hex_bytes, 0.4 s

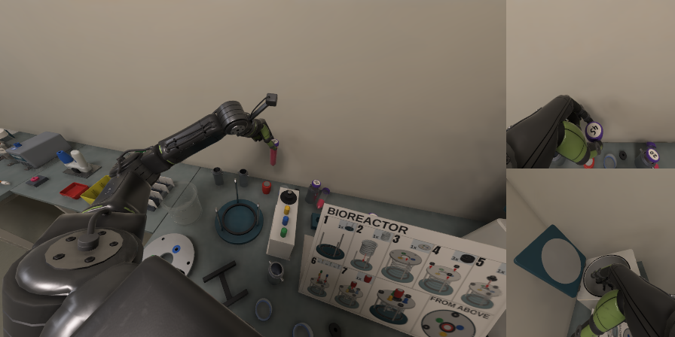R 491 120 19, 24 49 84, 93 15 -35, 96, tips 15 -12 123, 21 106 124, 4 106 125, -13 107 122, -28 104 102. L 70 348 497, 58 81 2, 4 0 -100, 18, tips 16 -23 124, 15 -66 125, 7 -45 63, -10 -43 56, -22 -42 51. Base. Head 30 44. Camera 1432, 0 69 72, 100 0 0

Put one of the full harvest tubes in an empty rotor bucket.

8007FD7FF80080080000080080080080080080080080080080080080080080080047766D680A297FD4F4F93800800800800800800800800800800800800800800800800800800800800
